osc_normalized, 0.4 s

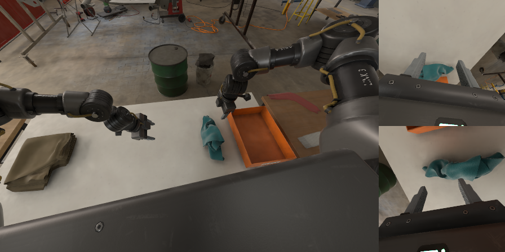R 503 -270 244, 17 0 -99, -99 0 -17, 70. L 473 106 212, 21 -36 -91, 96 -11 26, 68. Base. Head -12 58. Camera 118 -14 777, 52 -11 -85, -21 -98 0

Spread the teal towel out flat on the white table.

[0.000, 0.000, 0.000, 0.000, 0.000, 0.000, -0.27, -0.063, -0.186, -0.208, 0.184, -0.201, -0.290, -0.19, 0.000, 0.000, 0.000, 0.000, 0.000]
